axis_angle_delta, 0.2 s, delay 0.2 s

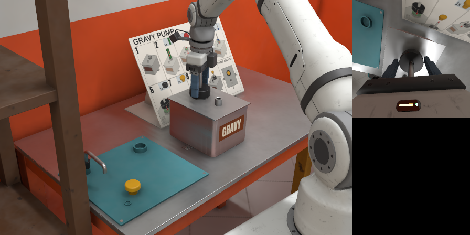R 693 -246 917, 0 0 -100, 46 -89 0, 69. Base. Camera -231 582 1480, 69 -55 -47, -62 -78 1

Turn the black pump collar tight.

position: 0.0 0.0 0.0; rotation: -0.01 0.00 1.00 46.7
